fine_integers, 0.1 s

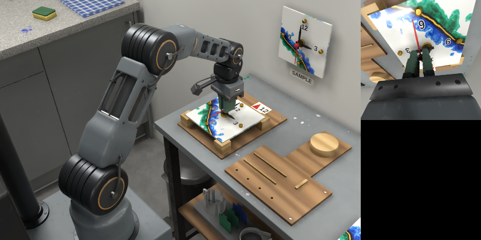R 573 104 945, 1 0 -100, 12 99 0, 11. Camera -171 -634 1747, 47 62 -63, 76 -64 -6
57346,10375,94548,1899,31295,-70,1100

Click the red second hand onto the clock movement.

57731,11823,94239,531,31346,-67,0
